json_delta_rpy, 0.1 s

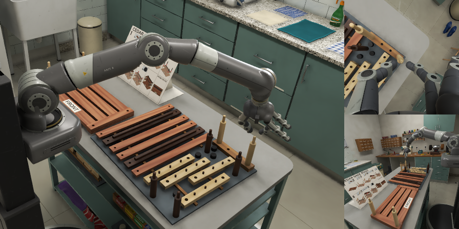R 759 -396 223, 29 7 -95, 53 -85 10, 22, tips 0 -24 176, 30 123 159, 0 22 178, -30 124 157. Base. Camera -329 -988 1131, 57 57 -59, 74 -67 8

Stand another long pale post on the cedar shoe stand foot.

{"arm": {"position": {"x": 0.8, "y": -0.8, "z": -0.7}}}
